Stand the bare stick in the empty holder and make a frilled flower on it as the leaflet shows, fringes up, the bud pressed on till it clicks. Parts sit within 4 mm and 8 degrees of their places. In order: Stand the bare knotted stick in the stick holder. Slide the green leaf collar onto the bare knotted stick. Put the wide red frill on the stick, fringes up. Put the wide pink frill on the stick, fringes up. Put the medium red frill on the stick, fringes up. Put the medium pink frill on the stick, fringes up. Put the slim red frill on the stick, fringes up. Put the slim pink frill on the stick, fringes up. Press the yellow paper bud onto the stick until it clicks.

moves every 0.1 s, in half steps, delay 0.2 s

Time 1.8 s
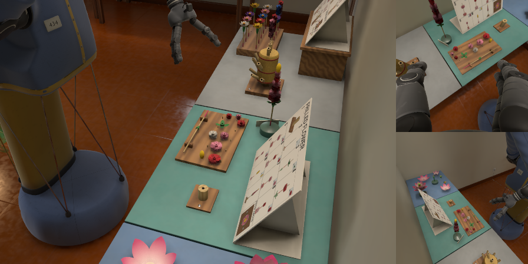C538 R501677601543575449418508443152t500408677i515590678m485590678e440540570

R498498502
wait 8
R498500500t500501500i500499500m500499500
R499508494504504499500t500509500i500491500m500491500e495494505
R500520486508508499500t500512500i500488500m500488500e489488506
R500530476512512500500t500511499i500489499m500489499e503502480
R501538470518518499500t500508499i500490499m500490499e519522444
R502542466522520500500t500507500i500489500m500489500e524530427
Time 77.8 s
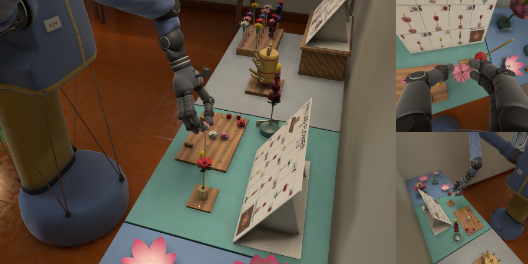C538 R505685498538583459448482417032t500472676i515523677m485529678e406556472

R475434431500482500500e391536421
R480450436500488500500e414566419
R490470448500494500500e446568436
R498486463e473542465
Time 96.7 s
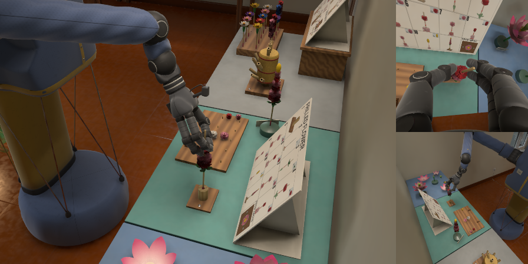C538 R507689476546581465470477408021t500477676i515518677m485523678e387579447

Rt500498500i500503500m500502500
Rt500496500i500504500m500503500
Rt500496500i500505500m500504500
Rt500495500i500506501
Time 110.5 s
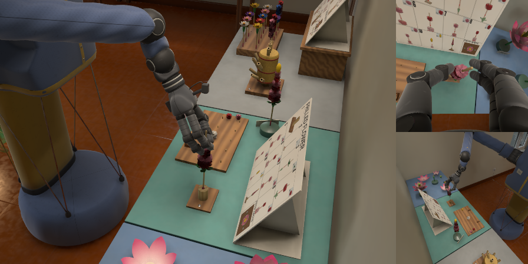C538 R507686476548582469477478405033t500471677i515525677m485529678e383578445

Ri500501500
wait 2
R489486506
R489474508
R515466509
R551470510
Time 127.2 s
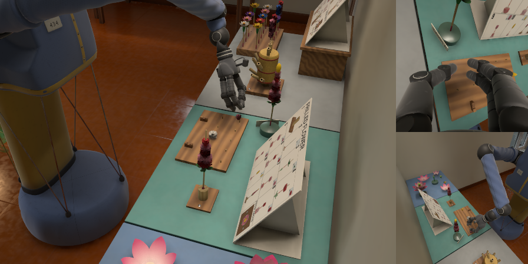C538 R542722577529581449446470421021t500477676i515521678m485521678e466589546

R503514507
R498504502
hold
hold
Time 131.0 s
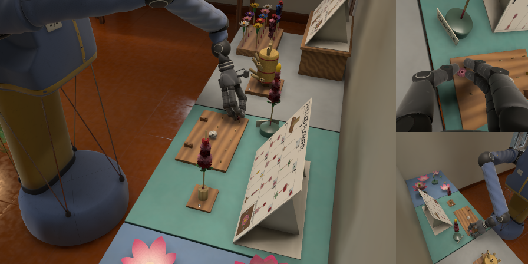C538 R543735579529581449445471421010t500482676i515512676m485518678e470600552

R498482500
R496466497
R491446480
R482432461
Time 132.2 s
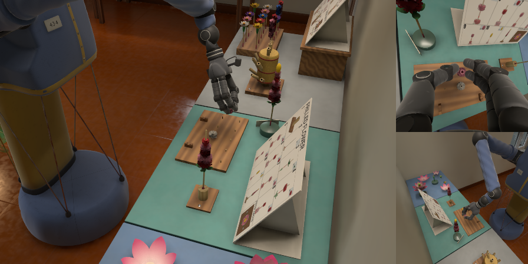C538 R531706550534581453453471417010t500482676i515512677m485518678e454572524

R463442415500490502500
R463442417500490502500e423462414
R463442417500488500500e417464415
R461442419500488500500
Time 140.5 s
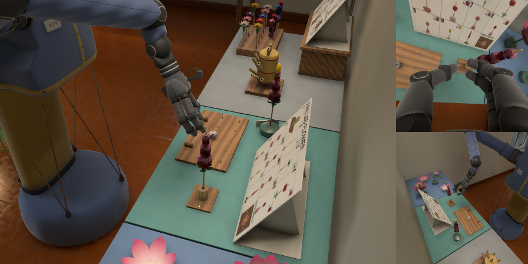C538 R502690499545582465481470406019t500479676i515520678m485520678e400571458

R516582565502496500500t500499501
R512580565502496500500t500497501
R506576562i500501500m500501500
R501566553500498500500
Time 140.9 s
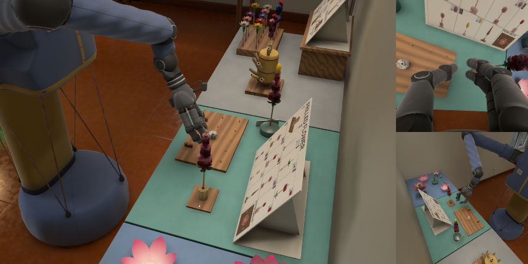C538 R506711515545583467484471406018t500479677i515520678m485520678e417580465

R498550536e537534520
R497532518500498500500
R499514508
hold
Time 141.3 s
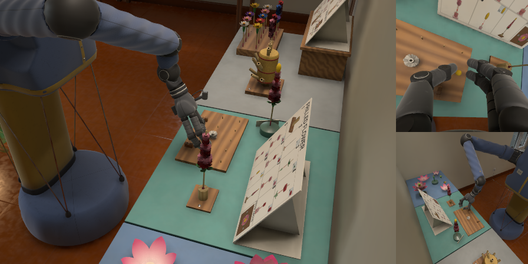C538 R507724524545583467485471405020t500478677i515520678m485520678e430589473

hold
hold
hold
hold
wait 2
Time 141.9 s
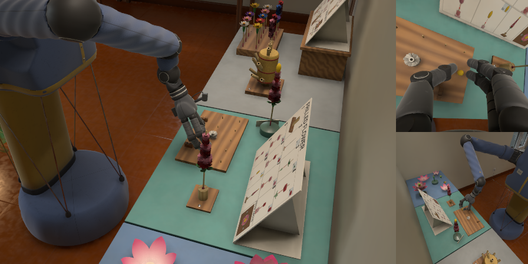C538 R507725524545583468486471405020t500478677i515520678m485520678e431590473

hold
R495510495
R492524489
R494532489
R497530495
R498522502
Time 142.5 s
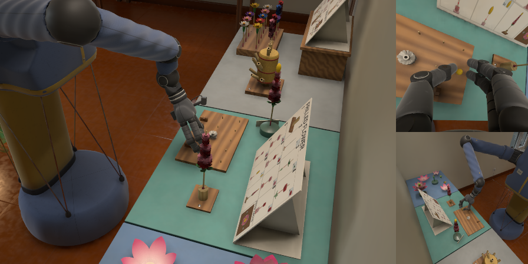C538 R506729522545583468486471405020t500478677i515520678m485520678e430592472

R497514504
R500506502
R500500502
hold
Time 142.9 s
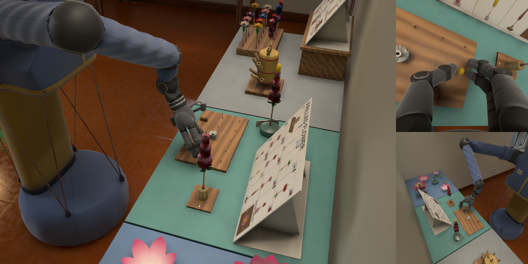C538 R506734522545583468486471405020t500478677i515520678m485520678e431597471

Rt500504500i500496500m500496500
Rt500505500i500495500m500495500
R500498502t500505500i500495500m500495500
Rt500505500i500495500m500495500
Rt500503499i500498499m500498499
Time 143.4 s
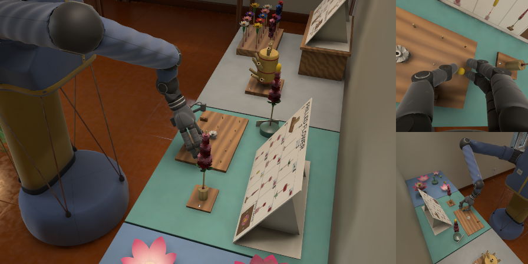C538 R506734522545583468486471405015t500481677i515518678m485518678e431597471

Rt500505498i500497499m500496498
hold
Rt500506498i500497499m500494498
hold
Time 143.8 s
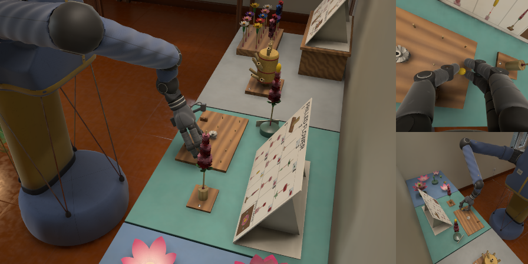C538 R506734522545583468486471405009t500483677i515514677m485516678e431597471

hold
R498482502m500493498
R498464500
R497440491e472464485
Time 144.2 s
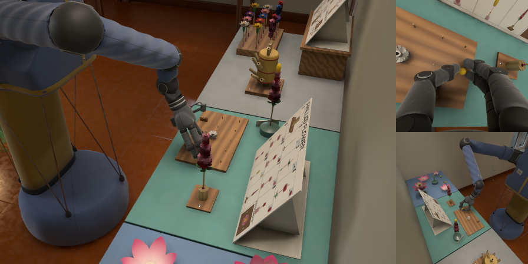C538 R506734522545583468486471405007t500484676i515511677m485516678e431597471

R495422481e457448479
R492410464e440446468
R492406452e426450457
R491408444e420456454
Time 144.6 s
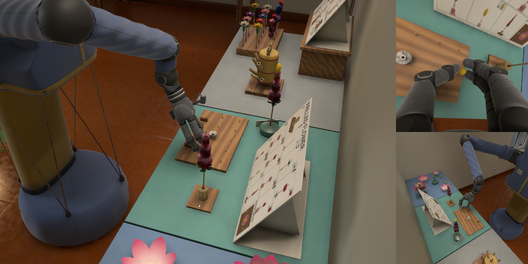C538 R505723519546583468486471405007t500485676i515511677m485517678e426589469

R491408442e416460454
R493408442e419462460
R493410444500500502500e421466465
R491406444e418468466
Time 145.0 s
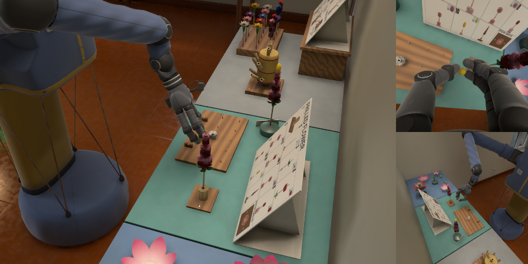C538 R504706509546583468486471405007t500485676i515511677m485517678e409578460

R489406445e422472471
R491406446e427476476
R491410446498500500500e429480478
R493420444e435486479
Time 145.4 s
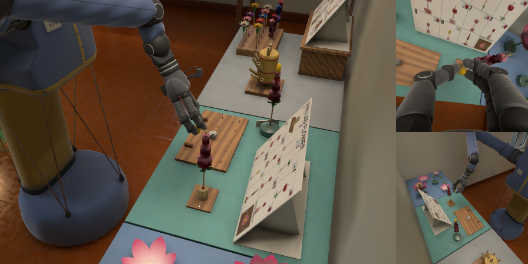C538 R501684495545583469487472405007t500485676i515511677m485517678e391570453

R495434444e444494481
R499460455e464502484
R504480466e480508487
R503492484e491508492
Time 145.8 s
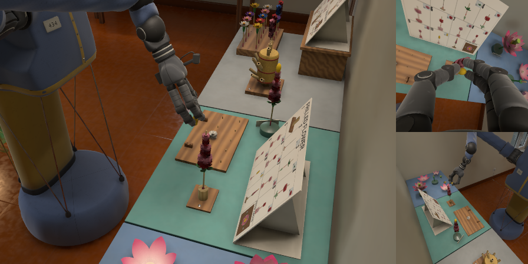C538 R500667482546583469487471405007t500485676i515511677m485517678e377566449

hold
hold
hold
hold
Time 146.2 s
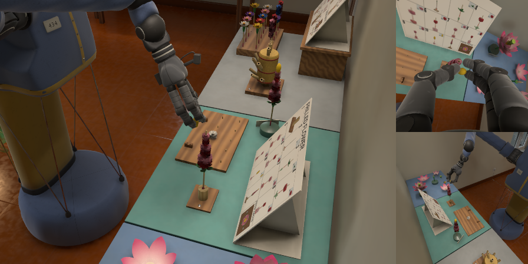C538 R500665477545583469487471405007t500485676i515511677m485517678e374566448

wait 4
R500496502
R504496503498500500500
R508498503496500499500
R512498504494500501500
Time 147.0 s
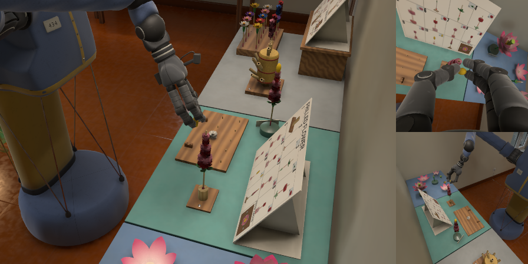C538 R500665477545583468487471405007t500485676i515511677m485517678e374566448

R512496502494500501500
R510496504494500501500
R508498503492500501500
R510498504492500501500
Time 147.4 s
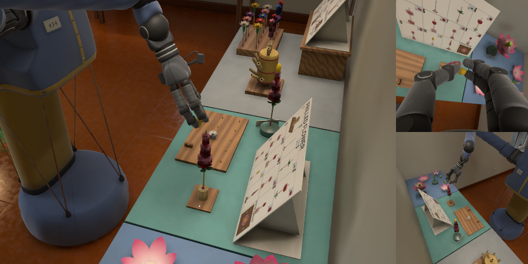C538 R503665477545582465487468406007t500485676i515511677m485517678e378565450

R510498504492500501500
R510498502492500501500
R510498502492500501500
R510500504494500501500
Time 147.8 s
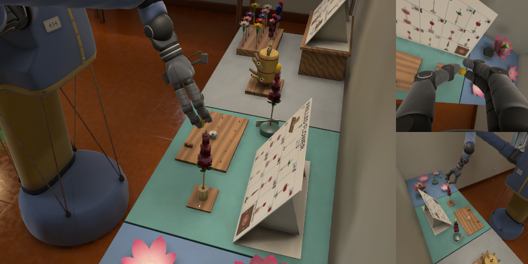C538 R505665477544581461487463408007t500485676i515511677m485517678e382563453

R508502503494500501500
R506502501
R506504503
R504506503498500500500
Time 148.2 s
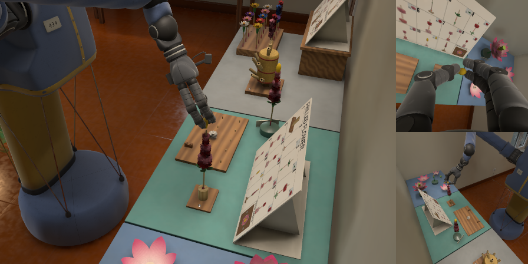C538 R507665477544579457488458410007t500485676i515511677m485517678e387562456

R499506504t500503499m500492497
R499504504
R499504504
R498504502
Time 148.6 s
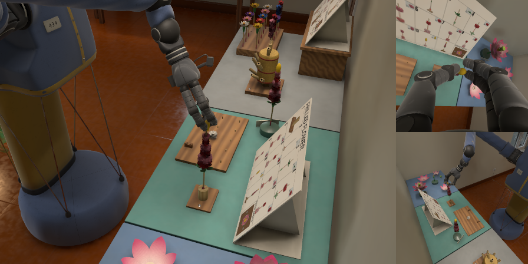C538 R508667477544578456488457411007t500485676i515511677m485516678e388563456

R498504502
R499502504
hold
hold
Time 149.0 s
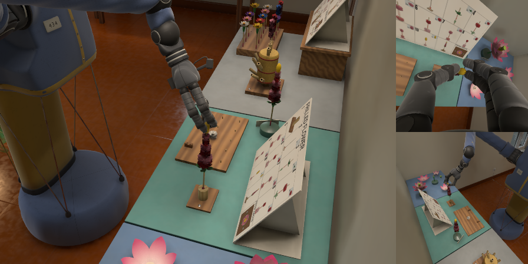C538 R508669477544578456488457411007t500484677i515511677m485516678e389564456

hold
R498498502
R498500502
R500502502
R499504504
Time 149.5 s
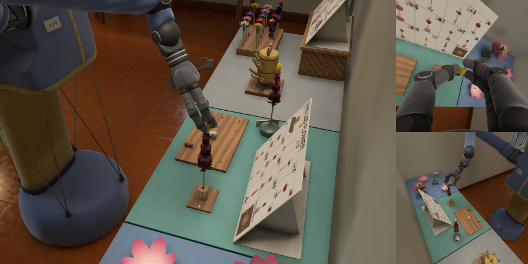C538 R508669477544578456488457411007t500484677i515511677m485516678e389564456

Re502502498
R497502504
R498502502
R500504502
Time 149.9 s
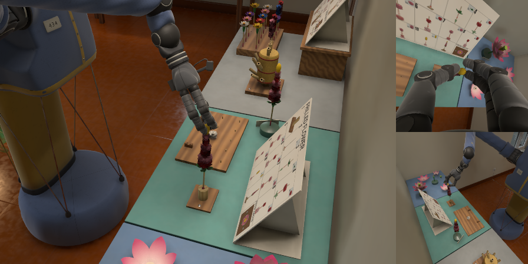C538 R508670477544578456488457411007t500484677i515511677m485516678e390564456

hold
R500496502
hold
hold
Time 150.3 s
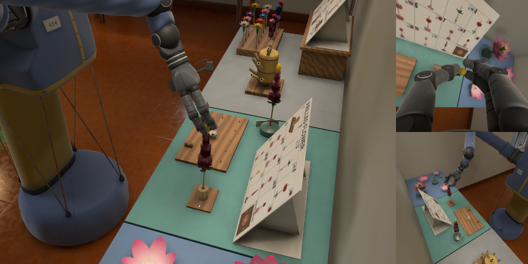C538 R508671477544578456488457411006t500485676i515511677m485516678e390564456

hold
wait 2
R497498504m500494498
R495498503t500502499i500501500
R493498503t500501500i500502501m500495499
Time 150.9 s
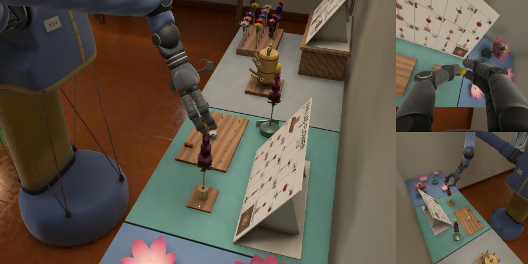C538 R508671477544578456488457411007t500484676i515511677m485516678e390564456

R493498503m500496499
R491498503t500501500i500502501
R493498505m500496499
R495498503
